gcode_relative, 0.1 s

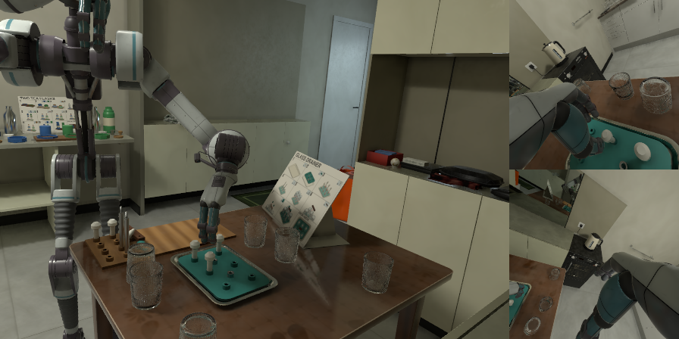R 683 123 621, 0 0 -100, 100 0 0, 119, tips 21 -14 152, 30 130 154, 6 130 155. L 700 405 145, 1 0 -100, -91 41 -1, 45, tips 21 -26 153, 33 -91 155, 9 -91 154. Base. Camera 1634 207 572, -92 31 -24, 30 95 7

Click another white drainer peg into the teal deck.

T2 G91 G1 X0.0 Y0.0 Z0.0 A0.0 B0.0 C0.0 S44.3
M100 (base) 2.9 2.9 0.3
